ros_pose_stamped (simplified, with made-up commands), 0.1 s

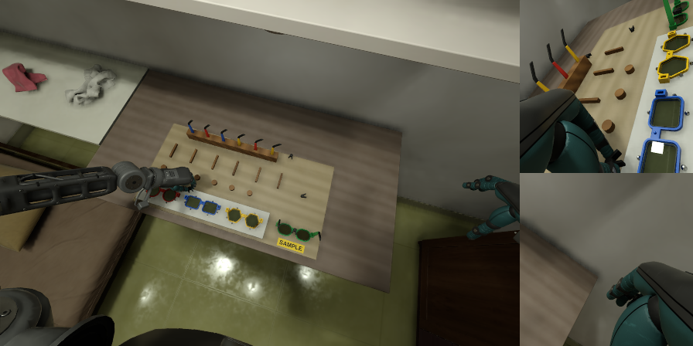R 449 -409 341, 0 0 -100, 100 0 0, 96, tips 15 -12 123, 21 106 124, 4 106 125, -13 107 122. L 360 334 68, 0 -2 -100, -67 74 -1, 0, tips 15 -36 124, 16 -58 126, 6 -45 64, -10 -42 57. Base. Head 17 69. Camera 213 17 822, 35 11 -93, 30 -96 0
right_pose: {position: {x: 0.4492, y: -0.4093, z: 0.3412}, orientation: {x: -0.707, y: -0.707, z: 0.000, w: 0.000}}
right_gripper: {position: 0.0960}
right_thumb: {thumb_x: 0.0150, thumb_y: -0.0121, thumb_z: 0.1231}
right_index: {index_x: 0.0211, index_y: 0.1057, index_z: 0.1242}
right_middle: {middle_x: 0.0040, middle_y: 0.1063, middle_z: 0.1253}
right_ring: {ring_x: -0.0125, ring_y: 0.1067, ring_z: 0.1216}
left_pose: {position: {x: 0.3603, y: 0.3338, z: 0.0678}, orientation: {x: 0.358, y: -0.934, z: 0.009, w: 0.004}}
left_gripper: {position: 0.0002}
left_thumb: {thumb_x: 0.0152, thumb_y: -0.0363, thumb_z: 0.1241}
left_index: {index_x: 0.0159, index_y: -0.0581, index_z: 0.1255}
left_middle: {middle_x: 0.0064, middle_y: -0.0450, middle_z: 0.0644}
left_ring: {ring_x: -0.0099, ring_y: -0.0420, ring_z: 0.0574}
base: {forward: 0.0000, left: 0.0000, turn_left: 0.000}
head: {pan: 0.301, tilt: 1.201}

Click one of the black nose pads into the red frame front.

right_pose: {position: {x: 0.4490, y: -0.4093, z: 0.3412}, orientation: {x: -0.707, y: -0.707, z: 0.000, w: 0.000}}
right_thumb: {thumb_x: 0.0149, thumb_y: -0.0120, thumb_z: 0.1231}
left_pose: {position: {x: 0.3553, y: 0.3507, z: 0.0673}, orientation: {x: 0.306, y: -0.952, z: 0.008, w: 0.005}}
left_gripper: {position: 0.0000}
left_thumb: {thumb_x: 0.0159, thumb_y: -0.0434, thumb_z: 0.1220}
left_index: {index_x: 0.0169, index_y: -0.0519, index_z: 0.1236}
left_middle: {middle_x: 0.0064, middle_y: -0.0449, middle_z: 0.0642}
left_ring: {ring_x: -0.0099, ring_y: -0.0417, ring_z: 0.0577}
